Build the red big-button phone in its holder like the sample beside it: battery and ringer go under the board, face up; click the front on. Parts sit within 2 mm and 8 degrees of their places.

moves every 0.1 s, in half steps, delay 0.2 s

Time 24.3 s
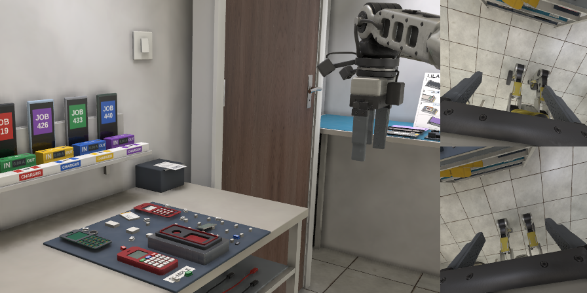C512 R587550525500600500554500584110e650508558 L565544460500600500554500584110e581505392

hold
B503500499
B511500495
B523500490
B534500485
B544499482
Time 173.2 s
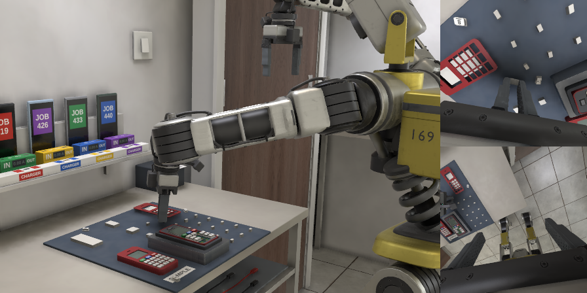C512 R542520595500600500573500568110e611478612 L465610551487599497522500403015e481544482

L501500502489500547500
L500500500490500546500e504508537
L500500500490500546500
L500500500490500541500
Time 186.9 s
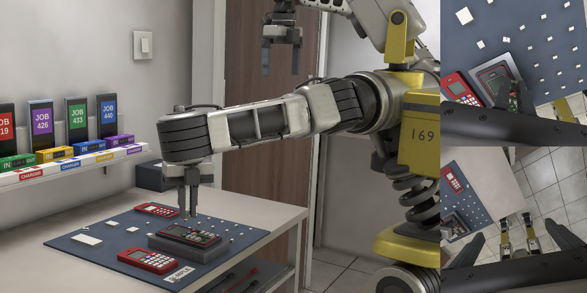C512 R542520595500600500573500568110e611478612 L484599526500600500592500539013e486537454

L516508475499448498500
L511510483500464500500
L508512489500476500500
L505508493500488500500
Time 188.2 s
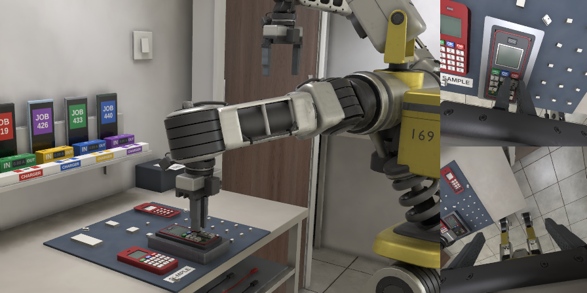C512 R542520595500600500573500569110e611478612 L490602517500600500555500583013e490535446

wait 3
L500500500500500500504
hold
L500496500
L500490500
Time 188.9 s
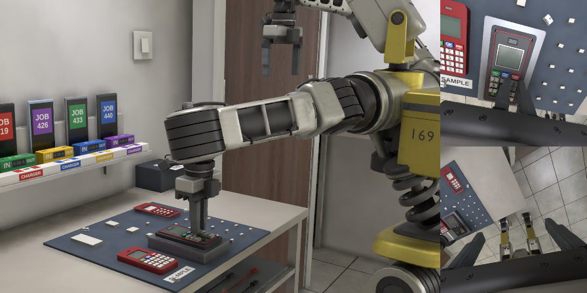C512 R542520595500600500573500568110e611478612 L490603517500600500555500583013e490535446

L498484492500500500503
L494480476500502500500
L489482454500504500500
L485488433500506500500
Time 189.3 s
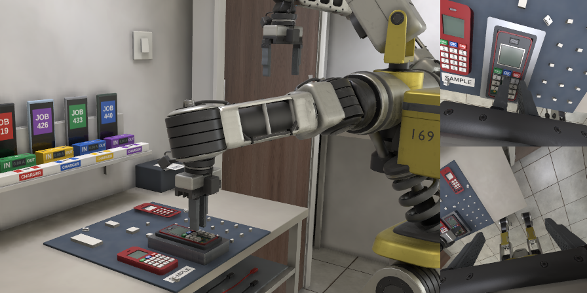C512 R542520595500600500573500568110e611478612 L489601516500600500556500583016e491534445

L483496416500506500500
L480502407500506500500e560456439
L479510405500508500500
L477518406500508500500
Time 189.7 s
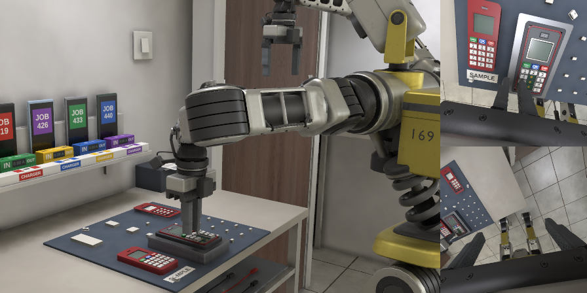C512 R542520595500600500573500569110e611478612 L487599503500600500559500581016e499526434

L480528415497506499500
L485532433500504500500
L490534455500504500500
L494532476
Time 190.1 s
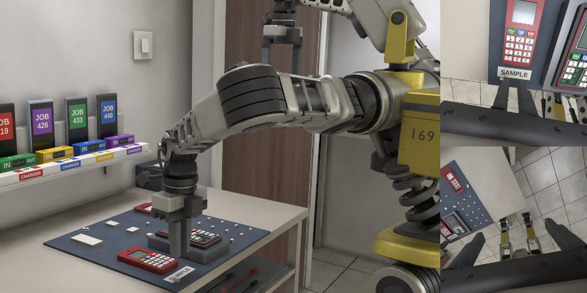C512 R542520595500600500573500568110e611478612 L482603482500600500563500578016e511518424

L497524490
hold
L500502500
hold
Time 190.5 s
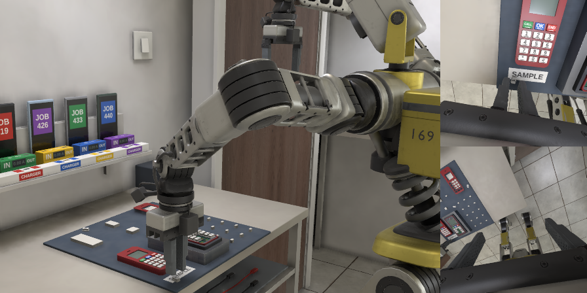C512 R542520595500600500573500568110e611478612 L481609477500600500564500577016e512516424

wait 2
L500506500
L501512502
L501514502
L500512500
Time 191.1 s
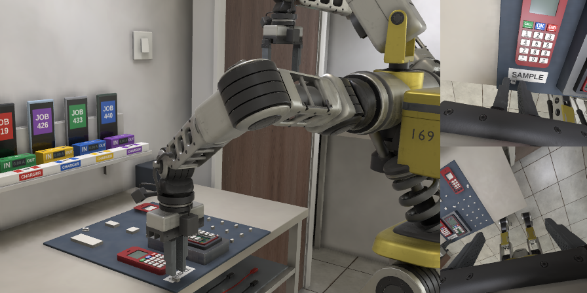C512 R542520595500600500573500568110e611478612 L481609477500600500564500577016e512516424

L500510500
L500506500
hold
L500500500500500500492
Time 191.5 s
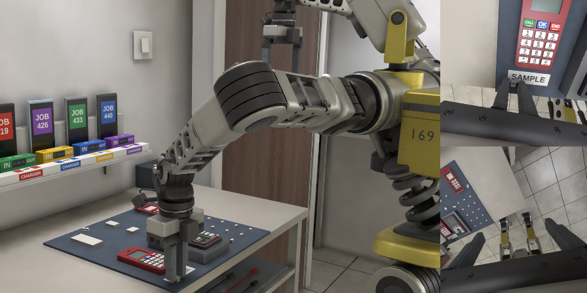C512 R542520595500600500573500568110e611478612 L481612477500600500564500577016e510517425

hold
hold
L500500500500500500497
hold
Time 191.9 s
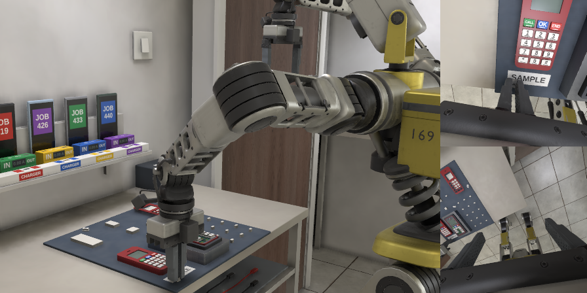C512 R542520595500600500573500569110e611478612 L481612477500600500564500577008e510517425

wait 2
L500494500
L500486500500502500500
L501472506500506500500
L503464514500514500500
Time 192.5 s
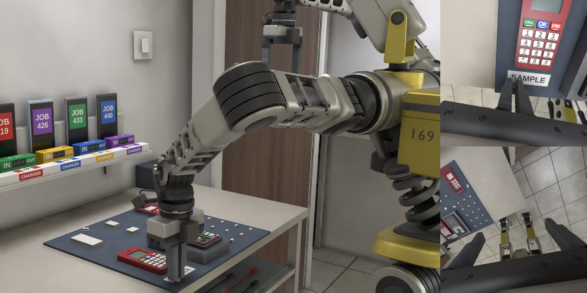C512 R542520595500600500573500568110e611478612 L481612477500600500564500577007e511517425

L507462526500530500500
L510464536500546500500
L514472547500558500500
L515478553500564500500
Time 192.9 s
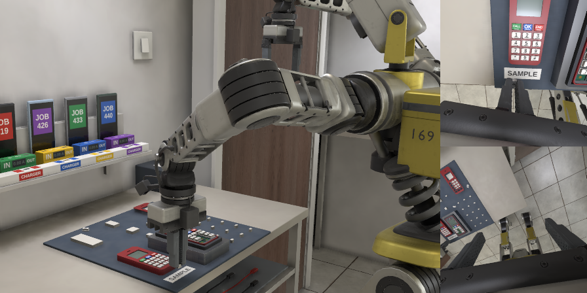C512 R542520595500600500573500568110e611478612 L481605480500600500573500569007e512516424

L514484556500566500500
L514488556500568500500
L514492556500568500500
L516496555500568500500
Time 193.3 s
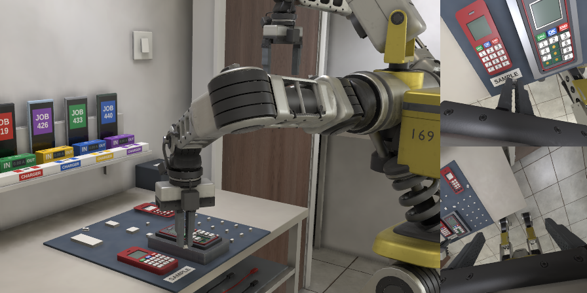C512 R542520595500600500573500568110e611478612 L484600491500600500596500529007e507519427

L516500555500566500500
L514504552500562500500
L510506545500554500500
L508508537500544500500
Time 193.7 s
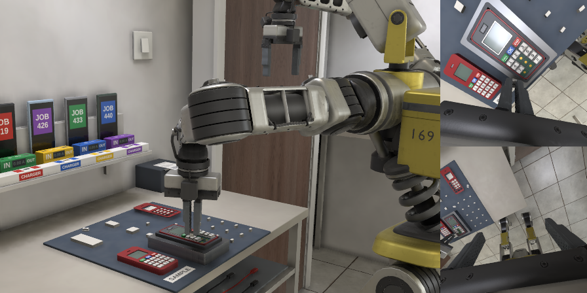C512 R542520595500600500573500569110e611478612 L488599503500600500598500479007e499526434

L507512526500530500500
L506512515502518499500
L504508507502508499500
hold
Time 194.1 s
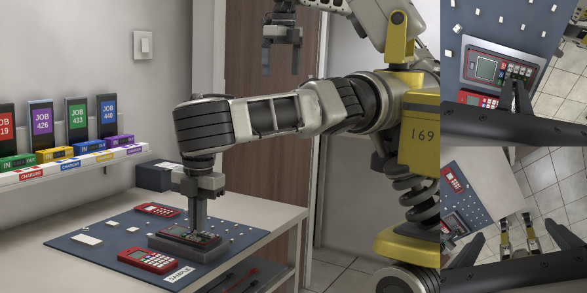C512 R542520595500600500573500569110e611478612 L489601511500600500585500448007e494531441

L500500500500500500500
hold
L497500499
L497502499
L497504499
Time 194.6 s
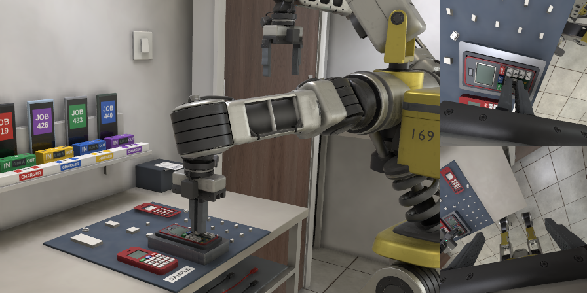C512 R542520595500600500573500568110e611478612 L490602512500600500583500445007e493532441

L499506498
L500506500
L503504501
L501504502
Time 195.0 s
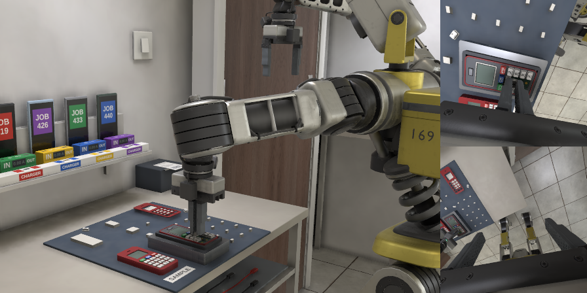C512 R542520595500600500573500568110e611478612 L490603512500600500583500445007e493532441

hold
hold
hold
L500500500500500500504
hold
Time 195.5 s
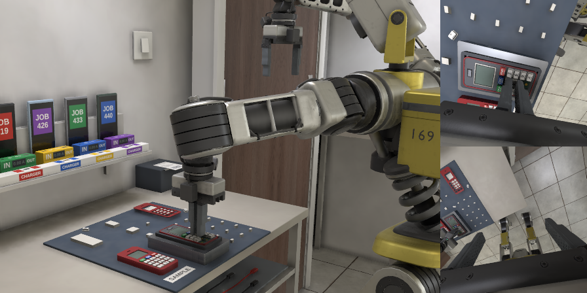C512 R542520595500600500573500568110e611478612 L490603512500600500583500445007e493532441

hold
hold
L500496500
L500490500
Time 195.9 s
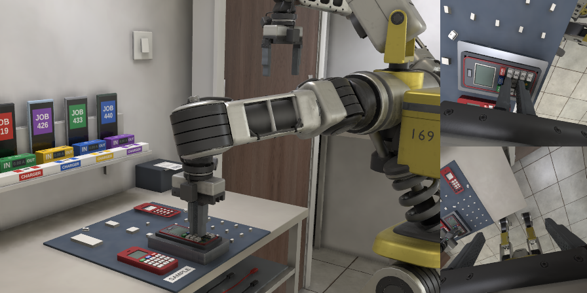C512 R542520595500600500573500568110e611478612 L490603512500600500583500445011e493532441

L500482504498500501512
L501476515
L500482522
L500498525
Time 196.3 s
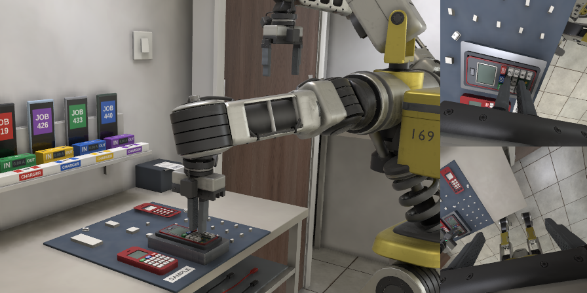C512 R542520595500600500573500568110e611478612 L490600513500600500584500445023e493532442

L499508519
hold
L501502502
hold
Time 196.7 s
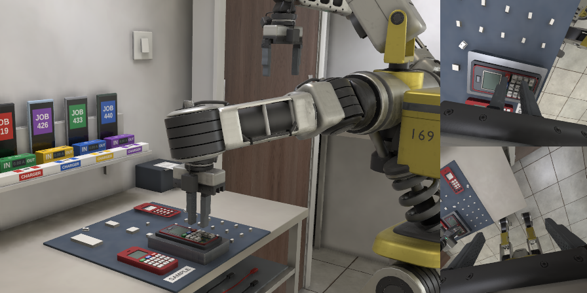C512 R542520595500600500573500568110e611478612 L490600517500600499584500445023e491534446

hold
L500500500500500500477
hold
hold
hold
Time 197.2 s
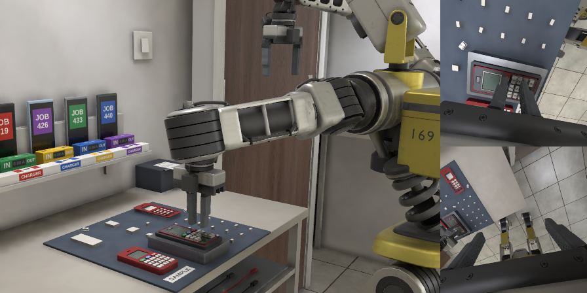C512 R542520595500600500573500569110e611478612 L490600517500600499583500445009e490535446

L507504496
L522510486
L525512482
L512512489
